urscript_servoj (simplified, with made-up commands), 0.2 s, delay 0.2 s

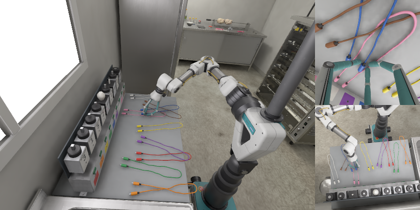R joints 120 78 -125 129 73 -61 -49, 562 -348 14, 36 10 -93, -22 97 2, 19, tips 0 -26 200, 8 5 199, -10 6 200. Torso joints 278. Base. Camera 533 521 781, -4 -79 -61, -100 -2 9
servoj([2.1013, 1.3654, -2.1837, 2.2429, 1.2726, -1.0615, -0.8511])
rq_move(227)
set_thumb([0.000, -0.026, 0.200])
set_index([0.008, 0.005, 0.199])
set_middle([-0.010, 0.006, 0.200])
set_torso([0.278])
set_base([0.000, 0.000, 0.0000])

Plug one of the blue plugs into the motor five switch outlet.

servoj([2.0992, 1.3642, -2.1849, 2.2412, 1.2702, -1.0586, -0.8501])
rq_move(240)
set_thumb([0.000, -0.021, 0.200])
set_index([0.005, 0.003, 0.199])
set_middle([-0.005, 0.003, 0.200])
set_base([0.000, 0.000, 0.0001])
